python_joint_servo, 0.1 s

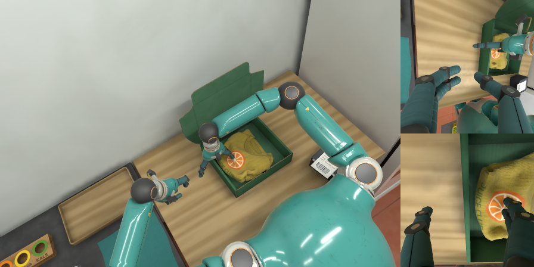R joints 138 32 -96 87 -67 76 -12, 476 67 66, -1 0 -100, 1 -100 0, 126, tips 0 -75 146, 12 74 146, -12 74 147. L joints 125 111 -70 126 -53 77 -41, 401 248 212, 18 -42 -89, 0 -91 42, 24, tips 0 21 145, 12 -20 146, -12 -20 147. Torso joints 365. Base. Camera -66 297 1189, 52 -19 -83, -54 -83 -15
right.servo_j([2.408, 0.558, -1.675, 1.516, -1.162, 1.319, -0.203])
right.gripper.move(0.126)
right.move_thumb(0.000, -0.075, 0.146)
right.move_index(0.012, 0.074, 0.146)
right.move_middle(-0.012, 0.074, 0.147)
left.servo_j([2.189, 1.930, -1.216, 2.193, -0.923, 1.339, -0.707])
left.gripper.move(0.024)
left.move_thumb(0.000, 0.021, 0.145)
left.move_index(0.012, -0.020, 0.146)
left.move_middle(-0.012, -0.020, 0.147)
torso.move(0.365)
base.move(0.000, 0.000, 0.000)

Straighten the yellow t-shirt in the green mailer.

right.servo_j([2.409, 0.559, -1.674, 1.515, -1.161, 1.321, -0.204])
right.move_index(0.012, 0.073, 0.147)
left.move_index(0.012, -0.021, 0.146)
